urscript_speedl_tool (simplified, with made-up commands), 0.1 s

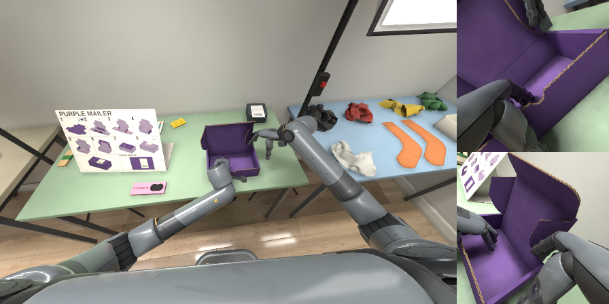R 140 540 440, -19 98 -10, -62 -4 78, 93, tips 17 -9 123, 28 100 125, 6 102 125, -18 103 121. L -17 646 370, -1 100 4, 0 4 -100, 96, tips 17 10 123, 29 -102 125, 6 -107 124, -18 -103 121. Base. Head -4 52. Camera 661, 0 79 62, 100 0 0

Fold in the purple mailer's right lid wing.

right: speedl(in_tool([0.072, -0.060, -0.001, -0.02, -0.16, 0.14]), a=5)
right: rq_move(1)
right: set_thumb([0.000, 0.000, 0.000])
right: set_index([0.000, 0.000, 0.000])
right: set_middle([0.000, 0.000, 0.000])
right: set_ring([0.000, 0.000, 0.000])
left: speedl(in_tool([0.000, 0.000, 0.000, 0.00, 0.00, 0.00]), a=5)
left: rq_move(0)
left: set_thumb([0.000, -0.010, 0.000])
left: set_index([0.000, 0.000, 0.000])
left: set_middle([0.000, 0.017, 0.006])
left: set_ring([0.000, 0.000, 0.000])
set_base([0.000, 0.000, 0.00])
set_head([0.00, 0.00])
